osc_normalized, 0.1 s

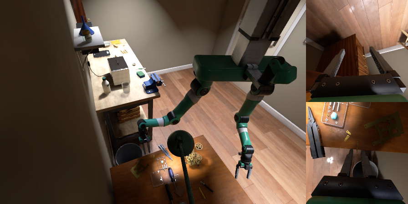R 198 -540 775, 40 15 -91, 36 -93 0, 24. L 329 200 637, 48 0 -88, 0 100 0, 80. Base. Camera 746 -509 1845, -72 1 -70, 0 100 1

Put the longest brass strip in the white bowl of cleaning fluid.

[0.000, 0.000, 0.000, 0.000, 0.000, 0.000, 0.40, 0.000, 0.000, 0.000, 0.000, 0.000, 0.000, -1.00, 0.000, 0.000, 0.000]
